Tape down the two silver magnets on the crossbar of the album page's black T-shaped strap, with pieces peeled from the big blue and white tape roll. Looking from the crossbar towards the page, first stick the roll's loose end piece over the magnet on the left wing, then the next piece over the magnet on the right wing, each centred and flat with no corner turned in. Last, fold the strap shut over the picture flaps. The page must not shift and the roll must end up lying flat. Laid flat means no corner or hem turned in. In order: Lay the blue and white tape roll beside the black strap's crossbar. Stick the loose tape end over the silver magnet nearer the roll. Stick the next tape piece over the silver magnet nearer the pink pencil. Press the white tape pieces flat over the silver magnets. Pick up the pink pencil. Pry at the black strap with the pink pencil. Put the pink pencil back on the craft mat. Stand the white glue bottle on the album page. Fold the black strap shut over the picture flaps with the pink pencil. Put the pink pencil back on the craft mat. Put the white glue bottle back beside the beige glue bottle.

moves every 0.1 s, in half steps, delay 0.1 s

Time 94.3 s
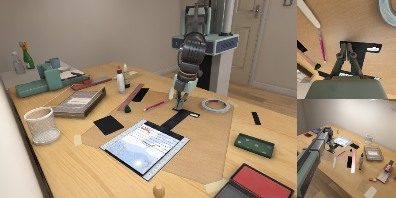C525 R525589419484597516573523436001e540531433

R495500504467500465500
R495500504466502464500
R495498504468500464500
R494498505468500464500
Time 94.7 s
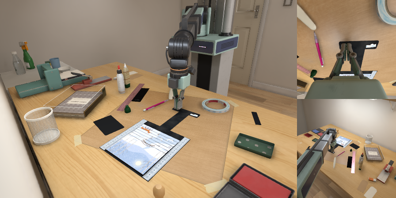C525 R525589419502600499575498434001e531530444

R494500505468500464500
R495500504468500467500
R495500504471500470500
R495500504475500471500
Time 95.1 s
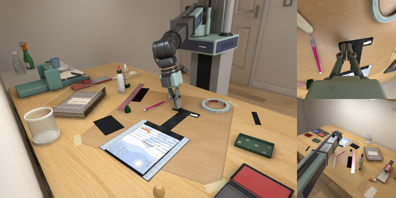C525 R524589420522596481572471437001e521532454

R495500504476502473500
R498500501483502480500
hold
hold
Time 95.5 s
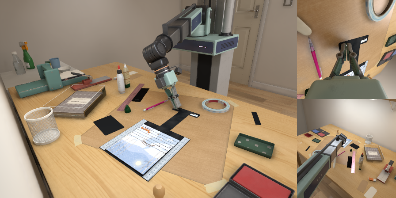C525 R523589421536588468565452442001e514535461

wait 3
R498502501
hold
R498502501
R500502500
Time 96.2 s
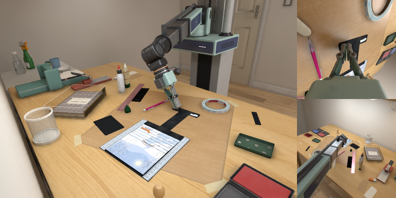C525 R523589421537587467564450442001e513536462

R500502500
R500502500
R500502500
R500502500
R500502500
R500502500
R500504500
hold
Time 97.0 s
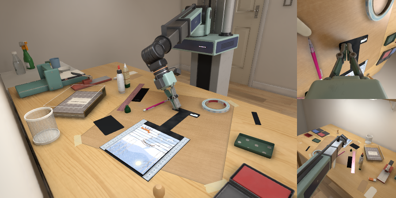C525 R523590421537587467564450442001e513536462

hold
R500500500
hold
hold
hold
